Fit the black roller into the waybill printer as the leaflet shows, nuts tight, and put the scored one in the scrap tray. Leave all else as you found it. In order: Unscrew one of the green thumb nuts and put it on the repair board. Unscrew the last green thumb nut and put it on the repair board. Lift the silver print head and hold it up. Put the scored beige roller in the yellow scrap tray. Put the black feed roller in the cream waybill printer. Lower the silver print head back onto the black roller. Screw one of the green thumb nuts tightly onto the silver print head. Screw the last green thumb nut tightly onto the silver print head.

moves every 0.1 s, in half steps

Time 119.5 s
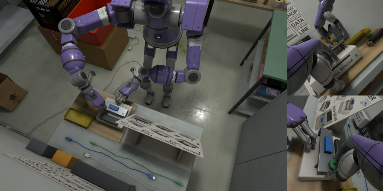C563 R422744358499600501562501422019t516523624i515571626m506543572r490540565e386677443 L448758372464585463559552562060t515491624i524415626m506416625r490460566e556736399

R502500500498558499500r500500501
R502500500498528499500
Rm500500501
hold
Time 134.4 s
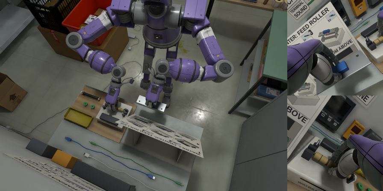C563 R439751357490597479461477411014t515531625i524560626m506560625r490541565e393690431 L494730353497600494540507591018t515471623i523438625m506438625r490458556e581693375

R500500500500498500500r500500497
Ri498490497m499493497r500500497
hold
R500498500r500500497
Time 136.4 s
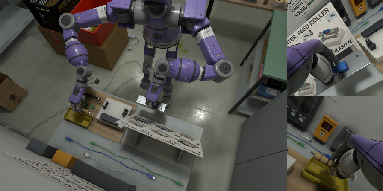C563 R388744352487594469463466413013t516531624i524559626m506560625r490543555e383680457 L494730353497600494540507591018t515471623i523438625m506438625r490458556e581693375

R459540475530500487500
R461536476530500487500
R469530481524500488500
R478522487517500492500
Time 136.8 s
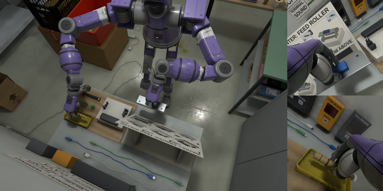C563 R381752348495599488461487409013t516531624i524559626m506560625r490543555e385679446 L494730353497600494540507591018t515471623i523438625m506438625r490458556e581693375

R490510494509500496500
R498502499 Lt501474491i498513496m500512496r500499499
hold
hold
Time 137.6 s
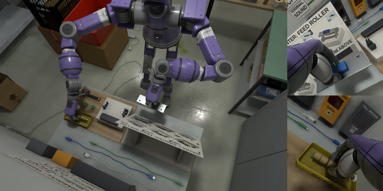C563 R380760347497600493461493408013t516531624i524559626m506560625r490543555e387681441 L494730353497600494540507591018t514471624i523438625m507437626r490457555e581693375

R500532502 Lt503475491m499514494
R500522500
R500510500
R500502500
Ri498491497m500495498
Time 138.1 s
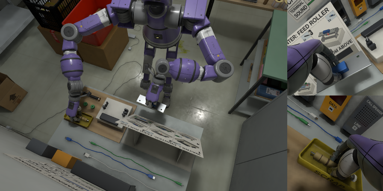C563 R380764347497600493461492408013t516531624i524559626m506559625r490543555e387683440 L494730353497600494540507591018t514471624i523438625m507437626r490457555e581693375

hold
Rt501512497i498493498m500496499
R500502500502498500500t500504499i499498499m500499499
Rt500499500i500501500m500501500
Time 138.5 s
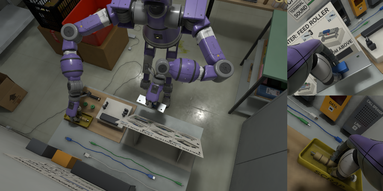C563 R380764347497600494462493408013t516531624i524559626m506560625r490543555e387683440 L494730353497600494540507591018t514471624i523438625m507437626r490457555e581693375

Rt500498500 Lt504475491
R500498500t500498500i500501500m500503500
R500486500t500497500i500502500m500504500
R500472500t500497500i500503500m500504500e496480507
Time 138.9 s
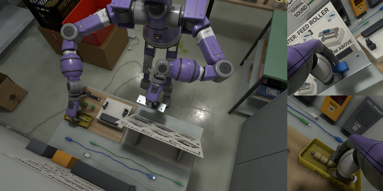C563 R380763347497600494462493408018t516529624i524561626m506561625r490543555e387682440 L494730353497600494540507591018t515471624i523438625m507437626r490457555e581693375

R500458500496502501500i500502500m500503500
R500452502489502505500t499500500i500503499r500498504
R502450508480500509500t499501500r500497506
R506454517474500512500r500498508
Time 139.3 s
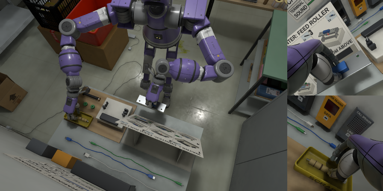C563 R380753348494599486462484409022t515528624i524564625m506564625r490541559e385679446 L494730353497600494540507591018t515471624i523438625m507438626r490457555e581693375

R516466541474500512500
R526480566476500510500r500500505
R530494583481500507500
R533502587485500506500
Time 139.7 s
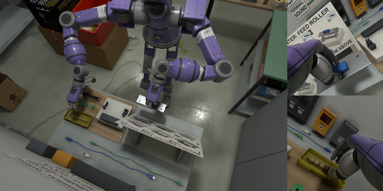C563 R385748360486594469463466413022t515528624i524565625m506564625r490540565e382680463 L494730353497600494540507591018t515471624i523438625m507438626r490457555e581693375

R533504587487500505500
R533506589489500505500
R532508585493500504500
R529512577496500501500
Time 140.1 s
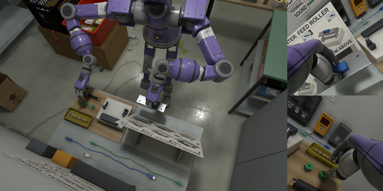C563 R391748378483590461465457417022t515528624i524565625m506564625r490540566e383678478 L494730353497600494540507591018t515471624i523438625m507438626r490457555e581693375

R518518549509500496500
R506520515522500491500
R500518498522500489500
R499514496517500492500
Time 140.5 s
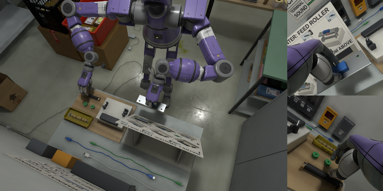C563 R394752385487595471463468413022t515528624i524565625m506564625r490540566e383677481 L494730353497600494540507591018t515471624i523438625m507438626r490457555e581693375

R500506498509500496500
hold
hold
hold
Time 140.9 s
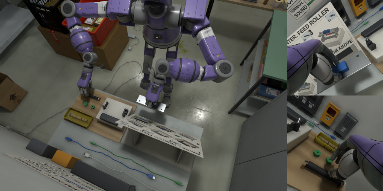C563 R394753385489596474462472412022t515528624i524565625m506564625r490540566e383677480 L494730353497600494540507591018t515471624i523438625m507438626r490457555e581693375

R500518498504500499500t500496500i500504500m500505500
R500534498507502496500
R501540498507502496500
R500536500505502497500
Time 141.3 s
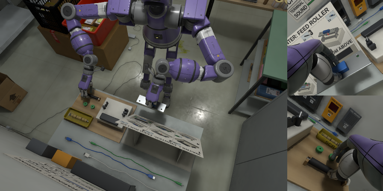C563 R394759384490597478461476411029t515525624i524569625m506569625r490540566e382679477 L494730353497600494540507591018t515471624i523438625m507438626r490457555e581693375

R502530500
R500524500
R500514500
hold
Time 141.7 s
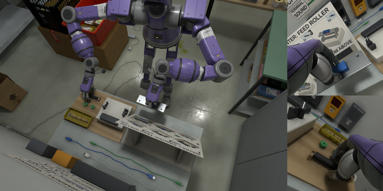C563 R394764384491597480460478411030t515524624i524569625m506569625r490540566e382681474 L494730353497600494540507591018t515471624i523438625m507438626r490457555e581693375

R500500500
hold
Rt500504500i500498500m500498500
Rt500506500i500496500m500496500
Rt500506500 Lt504475490m499514493
Rt500505500i500496500m500496500
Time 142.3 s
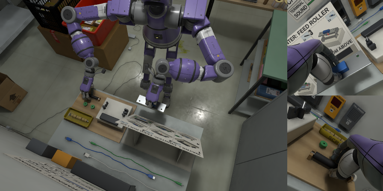C563 R394764384491597479460478411022t515529624i524566625m506566625r490540566e382681474 L494730353497600494540507591018t515471624i523438625m507438626r490457555e581693375

Rt500504500i500496500m500496500
R500500500t500499500i500496500m500496500
Ri499496500m500496500
Ri499496500m500496500
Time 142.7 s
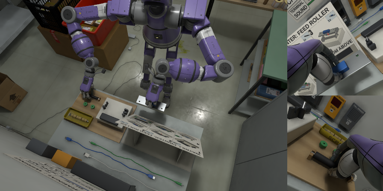C563 R394764385491597479460478411017t515530625i524562625m506562625r490540566e382681474 L494730353497600494540507591018t516471623i523438625m507438625r490457555e581693375

Ri500496500m500495500
Rt500502500i501500500m500500499
R500500500500498500500t501508498i500499499m500499499r500500499
Rt501514496i499496498m500497498r500500497
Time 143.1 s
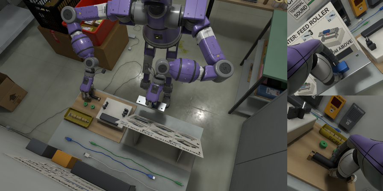C563 R394764384491597479461478411016t515530625i524560625m506560625r490540566e382681474 L494730353497600494540507591018t516471623i523438625m507438625r490457555e581693375

R500498500t501515496i498494498m500494498
R500486500i498493498r500500497
R500472500497502503500m499493497r500500497
R500456502487502507500
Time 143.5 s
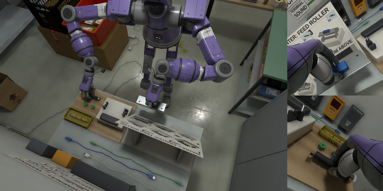C563 R394761384490597478461476411013t515532624i523560625m507560625r490541562e382680475 L494730353497600494540507591018t516471623i523438625m507438625r490457555e581693375

R505446503478500511500r500500497
R512434497470500513500r500501497 Lt502475491m499513494
R523428486468498514500
R544434467476498512500t501513496r500501497
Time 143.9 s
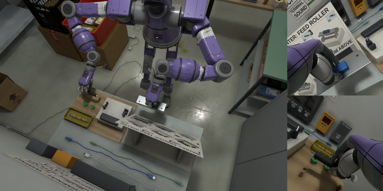C563 R396747383482590460464456418013t515532624i523560625m506560625r490541558e383677480 L494730353497600494540507591018t516471624i523438625m507438625r490457555e581693375

R564446450485500508500
R582464439e493526417
R590478439502500500500m500494498r500501499e498524396
R595488441507500496500
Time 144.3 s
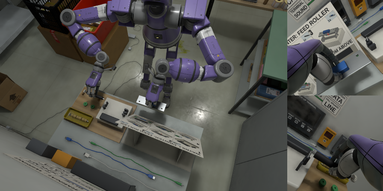C563 R412738371480587454465450421013t515532624i523560625m506560625r490542556e382682465 L494730353497600494540507591018t516471624i523438625m507438625r490457555e581693375

R596500444513500493500
R598500444515500494500
R592502447515500494500e536518384
R567516462519498491500e532508416
